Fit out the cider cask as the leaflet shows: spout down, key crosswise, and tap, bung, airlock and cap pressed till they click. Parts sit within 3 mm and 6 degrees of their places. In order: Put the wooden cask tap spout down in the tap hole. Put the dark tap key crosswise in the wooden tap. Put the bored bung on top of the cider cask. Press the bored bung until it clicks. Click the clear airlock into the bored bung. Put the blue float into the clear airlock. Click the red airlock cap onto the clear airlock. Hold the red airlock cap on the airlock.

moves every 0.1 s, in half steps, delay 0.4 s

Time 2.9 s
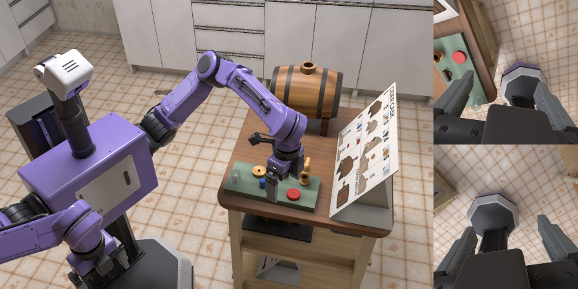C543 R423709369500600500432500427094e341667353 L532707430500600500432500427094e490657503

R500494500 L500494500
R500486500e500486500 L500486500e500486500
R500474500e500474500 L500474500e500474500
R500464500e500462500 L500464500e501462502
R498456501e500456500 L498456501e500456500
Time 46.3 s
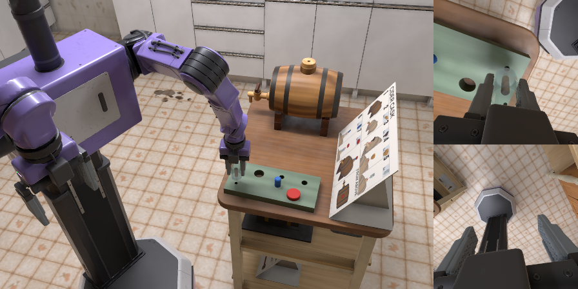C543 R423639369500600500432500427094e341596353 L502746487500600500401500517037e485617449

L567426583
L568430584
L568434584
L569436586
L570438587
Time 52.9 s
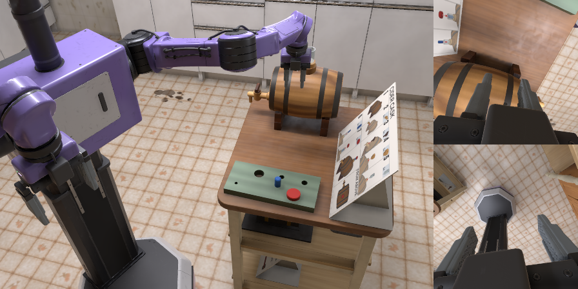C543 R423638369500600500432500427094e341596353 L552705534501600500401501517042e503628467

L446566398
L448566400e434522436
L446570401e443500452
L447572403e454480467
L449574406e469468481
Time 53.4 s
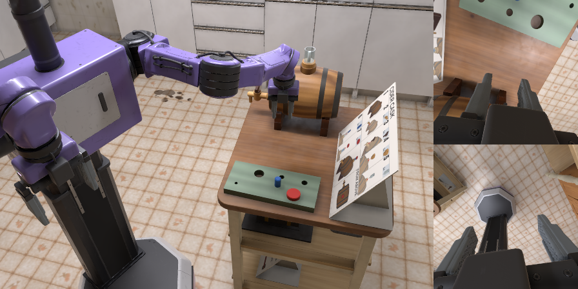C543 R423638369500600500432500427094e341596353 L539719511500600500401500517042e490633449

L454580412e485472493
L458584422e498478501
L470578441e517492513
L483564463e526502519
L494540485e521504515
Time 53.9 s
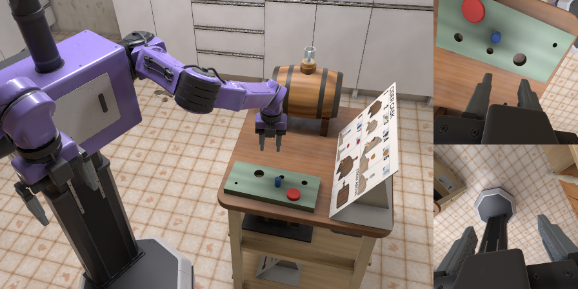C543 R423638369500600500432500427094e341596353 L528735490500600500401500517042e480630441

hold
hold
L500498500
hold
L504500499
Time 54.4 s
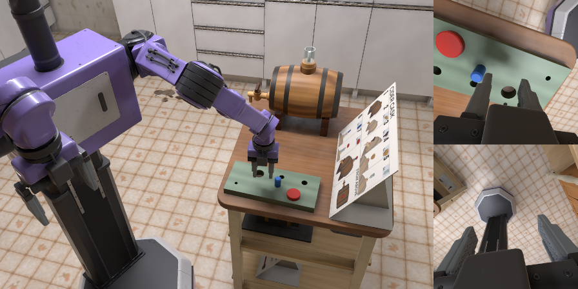C543 R423639369500600500432500427094e341596353 L523749480500600500401500517042e483630444

L527500503e525494521
L553500506e538498532
L569498507e539504534
L566500507500498500500
L543498506
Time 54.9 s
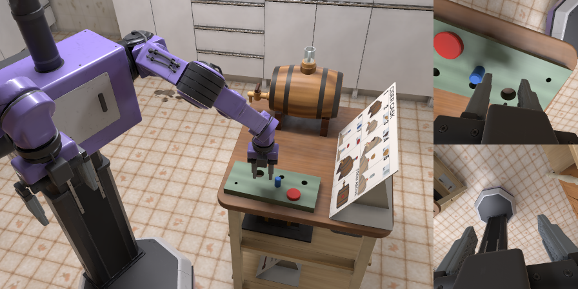C543 R423638369500600500432500427094e341596353 L523749480500600500401500517042e484630444

L520498503
hold
hold
hold
L502516499
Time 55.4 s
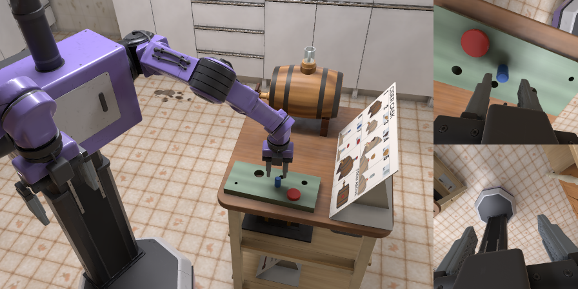C543 R423639369500600500432500427094e341596353 L535749481500600500401500516042e490631449

L502532499500502500500
L500538500
L498530501
L500516500
hold
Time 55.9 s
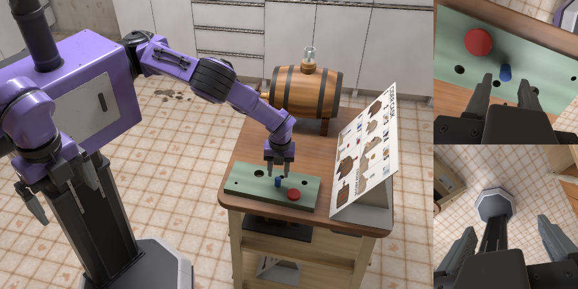C543 R423638369500600500432500427094e341596353 L536751481500600500401500516042e491633450

hold
L499500498499500498460
L499500498500500500460
L500502500500500500460
hold
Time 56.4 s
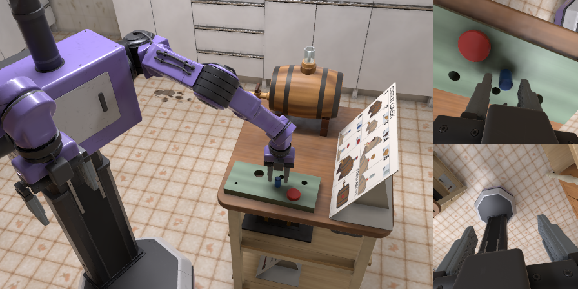C543 R423638369500600500432500427094e341596353 L536756481500600500401500517042e492636450

hold
hold
L501474504
L504446512
L512414531
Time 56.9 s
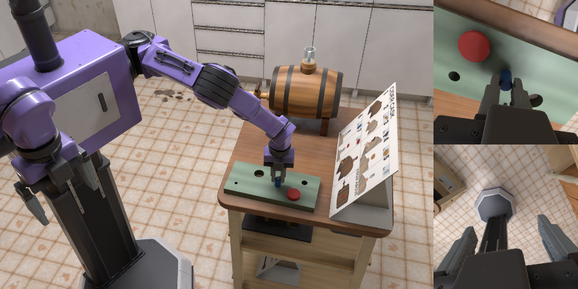C543 R423639369500600500432500427094e341596353 L536756481500600500401500517021e492636450

L519400550
L527394569
L531398581
L534404589
L535408593
L536412595
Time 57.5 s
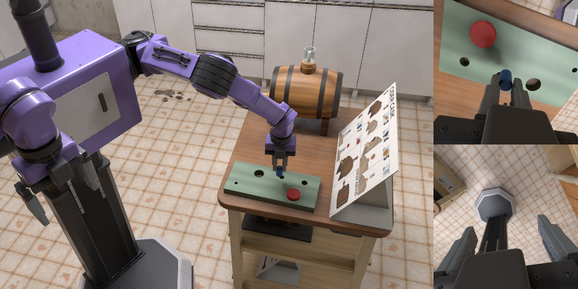C543 R423639369500600500432500427094e341596353 L538741487501600500401501517021e491624452

L537414596
L538416598
L540416600e523468567
L539420602
L539422602
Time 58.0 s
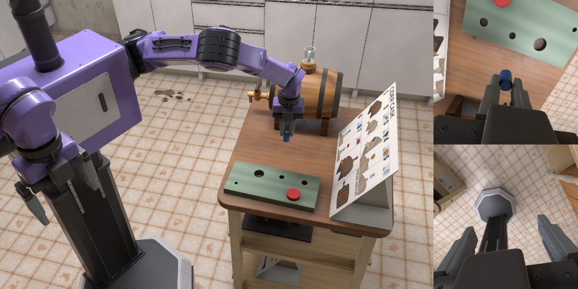C543 R423639369500600500432500427094e341596353 L546720507500600500401500517021e496614463

L540422604
L540422604
L541426606
L541428606e526518577
L542432610e528538576
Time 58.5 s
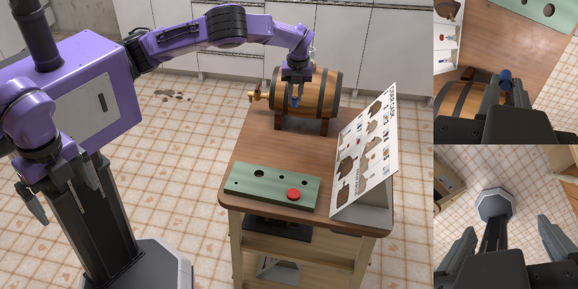C543 R423639369500600500432500427094e341596353 L555701529500600500401500517021e501609478

L542436610e530556582
L546444612e526570602
L545454611e516572622
L540472597e501568625
L529490575e488552614
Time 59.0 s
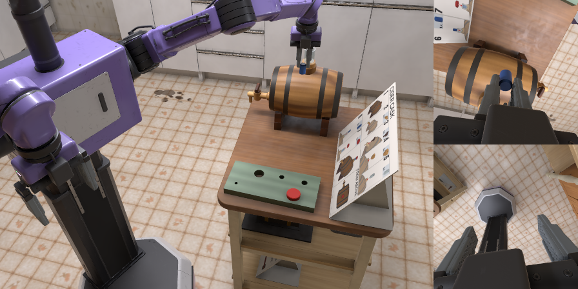C543 R423638369500600500432500427094e341596353 L564685553500600500401500517021e507614496

L516500543e488532573
L507500517
L503498500
hold
L500500500
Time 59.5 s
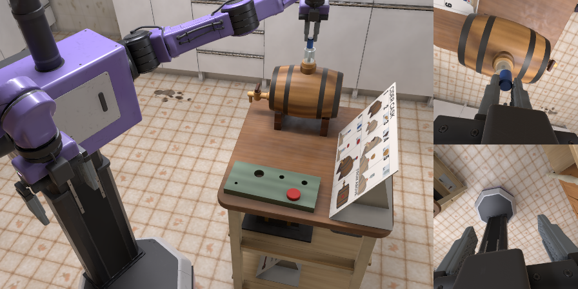C543 R423638369500600500432500427094e341596353 L572677574499600500401499517021e508627521

hold
hold
L498512501
L498522501
L500528500
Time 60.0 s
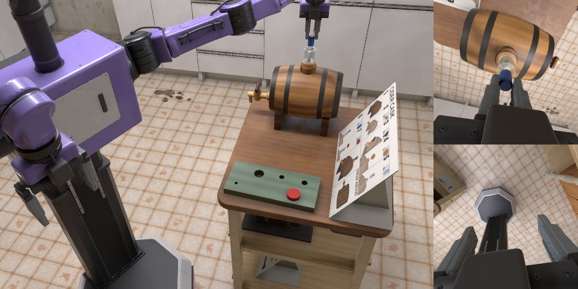C543 R423639369500600500432500427094e341596353 L573677575500600500401500517021e508627522

L500528500
L500524500499500498500
L500522500
L500520500
L500520500
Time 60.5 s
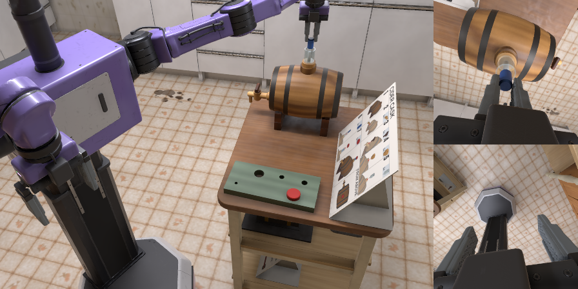C543 R423639369500600500432500427094e341596353 L573681575500600500401500517021e508629522

L499520498
L500520500
L500514500
hold
hold
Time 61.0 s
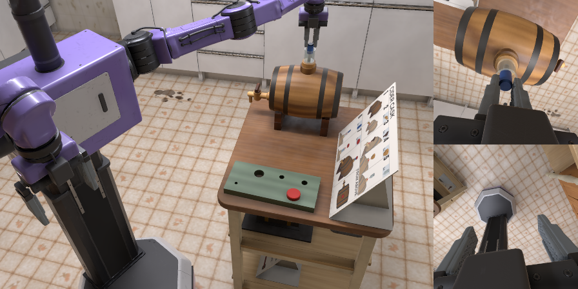C543 R423638369500600500432500427094e341596353 L573686575501600499401501517021e509631521

hold
hold
hold
L500500500500500500511
hold
hold
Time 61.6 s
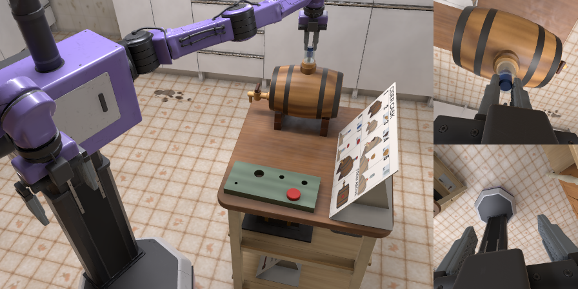C543 R423639369500600500432500427094e341596353 L573688575501600500401501517021e509632521

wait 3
L497498490
L492496469
L486502439
L479520409
L473540387
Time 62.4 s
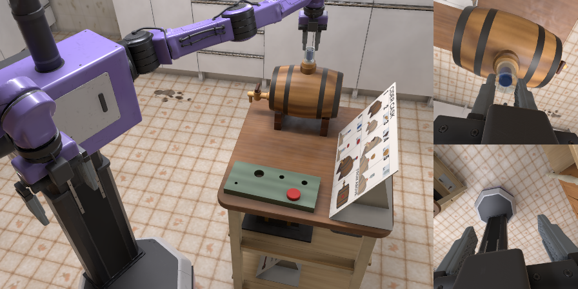C543 R423638369500600500432500427094e341596353 L573688575501600500401501517032e509632520

L470556376
L470560379500500503535
L469562382
L470564383
L470564383
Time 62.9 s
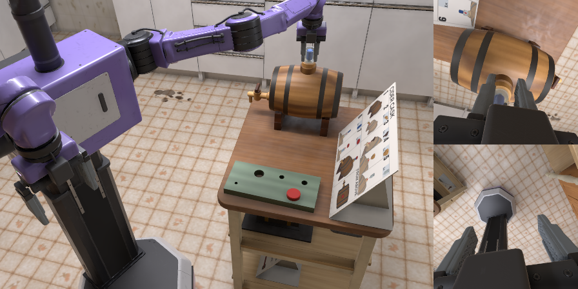C543 R423639369500600500432500427094e341596353 L569694556502600500401502517032e511629495

L472564382
L472566382
L472566382
L472566385
L473566387
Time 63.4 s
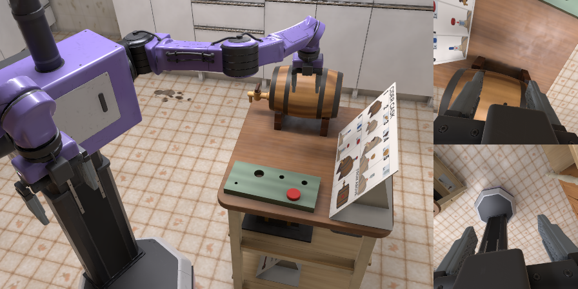C543 R423638369500600500432500427094e341596353 L562708530501600500401501517067e505633471

L473568387
L473570387
L473572387
L472574389
L473578394
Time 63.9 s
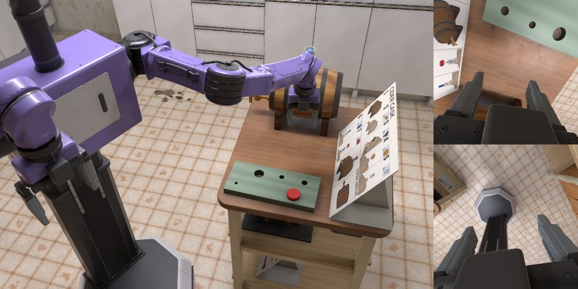C543 R423638369500600500432500427094e341596353 L556723504501600500401501517067e495640454

L475582397500500500500
L477588403
L482586420e476536490
L487578448e491528501
L493556473e506518508
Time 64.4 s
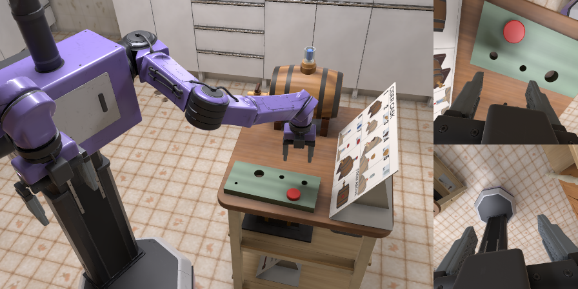C543 R423639369500600500432500427094e341596353 L550740480500600500401500517067e483649444

Le504510505
L500510497
hold
hold
hold
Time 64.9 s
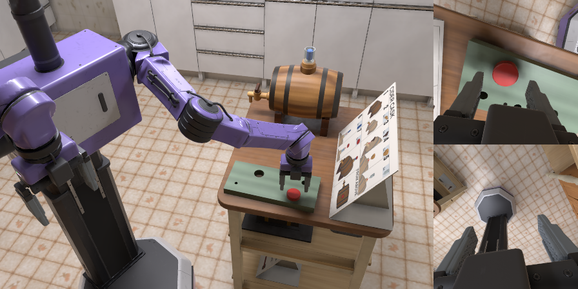C543 R423639369500600500432500427094e341596353 L547755468500600500401500517067e481655443

L500518500
L500534500
L500542500
L500532500
L500518500500500500500
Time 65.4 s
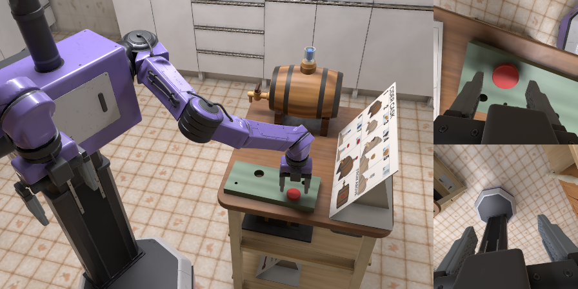C543 R423639369500600500432500427094e341596353 L547755468500600500401500517067e481656444

hold
L500502500
L500500500500500500460
L500500500500500500460
L500500500500500500460
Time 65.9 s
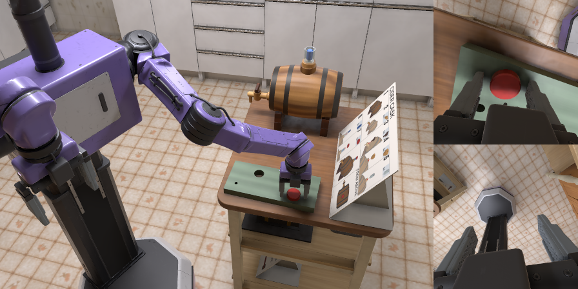C543 R423639369500600500432500427094e341596353 L547762468500600500401500517067e482660446

L500500500500500500490
L500500500500500500490
L500500500500500500490
hold
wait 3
L502474506
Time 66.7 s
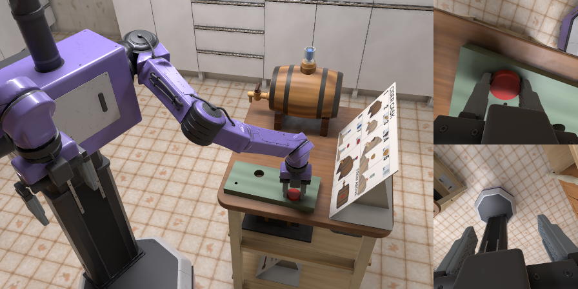C543 R423639369500600500432500427094e341596353 L547762468500600500401500517045e482660446

L502446513
L509414533
L512400555
L518396576
L520400589
L523406597
L524408601
L525412603
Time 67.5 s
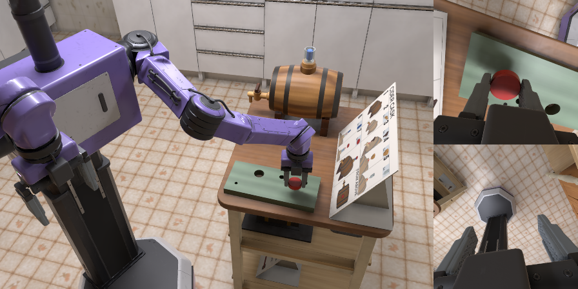C543 R423639369500600500432500427094e341596353 L549747475501600500401501517045e483649444

L524414606
L524418606
L525420607
L525422607
L525422610
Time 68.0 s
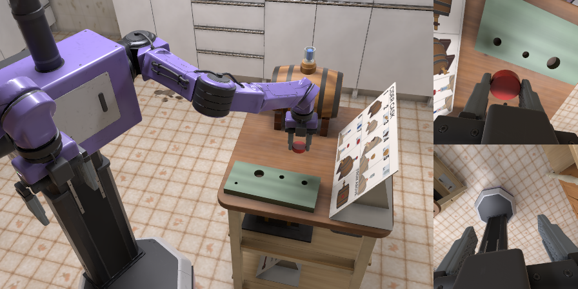C543 R423639369500600500432500427094e341596353 L554726496500600500401500517045e493638452

L526422612
L526424612
L526428612
L526430612
L527430613
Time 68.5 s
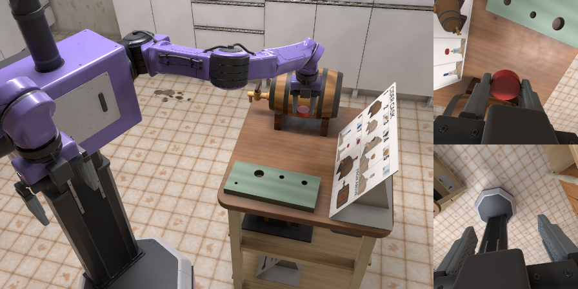C543 R423639369500600500432500427094e341596353 L560709520500600500401500517045e503629467

L527432616
L528438618
L526444619
L526456615
L524470606
